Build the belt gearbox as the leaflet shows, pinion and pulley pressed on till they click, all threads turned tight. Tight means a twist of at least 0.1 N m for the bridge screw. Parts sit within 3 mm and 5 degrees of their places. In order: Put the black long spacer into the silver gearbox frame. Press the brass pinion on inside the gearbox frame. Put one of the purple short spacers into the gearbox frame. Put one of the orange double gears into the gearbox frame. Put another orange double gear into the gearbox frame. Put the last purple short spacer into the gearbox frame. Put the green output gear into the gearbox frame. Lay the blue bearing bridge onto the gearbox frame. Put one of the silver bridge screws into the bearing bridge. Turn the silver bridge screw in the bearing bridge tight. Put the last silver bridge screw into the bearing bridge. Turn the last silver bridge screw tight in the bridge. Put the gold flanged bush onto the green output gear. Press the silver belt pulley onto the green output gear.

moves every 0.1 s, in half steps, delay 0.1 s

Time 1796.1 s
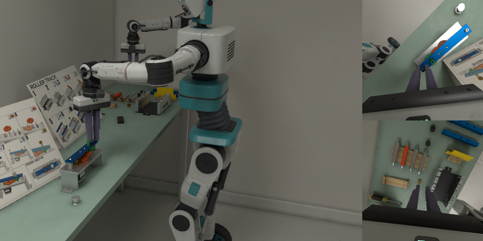C520 R438642815500600500600500494020e510569835 L424659617501600500426500433015e487581577

hold
hold
hold
hold
L500500500500506500500
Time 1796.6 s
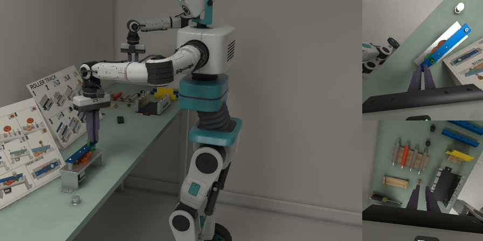C520 R438642815500600500600500494020e510569835 L424659617500600500425500434010e487580577

L500500500500546500500
L500500500500588500500
L500500500501604498500
L502500501501608498500
L502500501500608500500
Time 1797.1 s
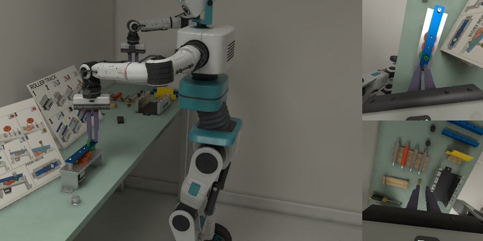C520 R438642815500600500600500494020e510569835 L424659617500600500400500494010e487581577

L502500501500608500500
L502500501501608498500
L502500501501608498500
L502500501501608498500
L502500501501610498500
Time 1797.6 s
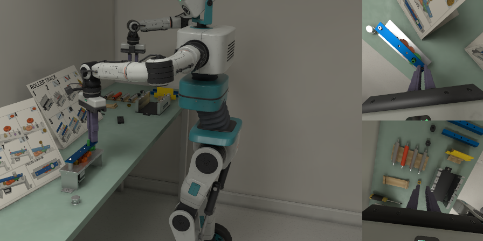C520 R438643815500600500600500494020e510569835 L424659617500600500444500583010e487580577

L502500501501610498500
L502500501500608500500
L502500501500608500500
L502500501501608498500
L503500499501608498500
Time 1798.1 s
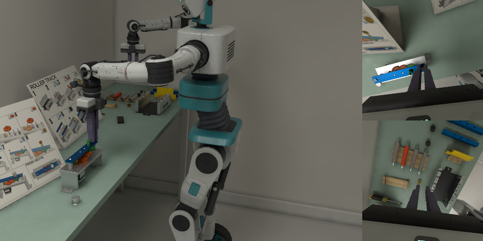C520 R438642815500600500600500494020e510569835 L424659617500600500545500589010e487580577

L503500499500608500500
L503500499500608500500
L503500499500608500500
L501500498500608500500
L501500498500608500500
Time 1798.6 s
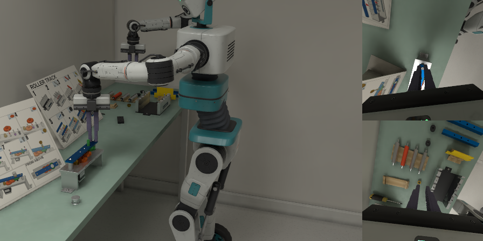C520 R438643815500600500600500494020e510569835 L424659617500600500600500506010e487580577

L501500498500608500500
L501500498500608500500
L500500500500608500500
L500500500500610500500
L500498500500610500500
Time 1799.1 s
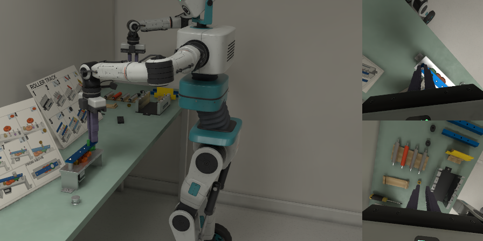C520 R438642815500600500600500494020e510569835 L424659617500600500555500417010e487580577

L500498500500608500500
L500498500500608500500
L500498500500600500500
L500498500500562500500
hold
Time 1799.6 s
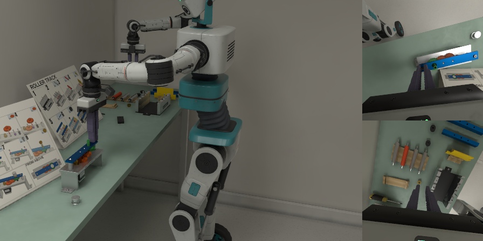C520 R438642815500600500600500494020e510569835 L424659617500600499462500407010e487580577

hold
hold
L500498500500500500510
L500498500500500500506
hold
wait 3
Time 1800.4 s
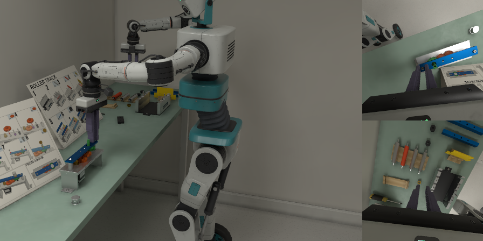C520 R438642815500600500600500494020e510569835 L424659617500600499459500409016e487580577

L500502500
hold
L502502501500476500500
L500502500500432500500
L500500500500402500500
L500500500500392500500
L500500500500390500500
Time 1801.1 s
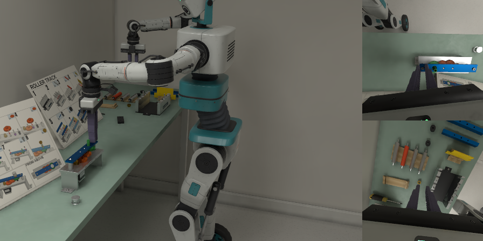C520 R438643815500600500600500494020e510569835 L424659617500600500503500400016e487580577

L500500500500392500500
L500500500500392500500
L500500500497392501500
L500500500498392499500
L500500500500392500500
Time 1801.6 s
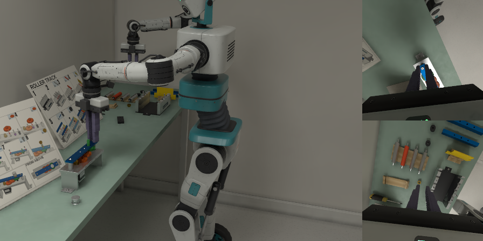C520 R438642815500600500600500494020e510569835 L424659617500600500588500453016e487580577

L500500500500392500500
L502500501500392500500
L500500500500392500500
L500500500498392499500
L500500500498390499500
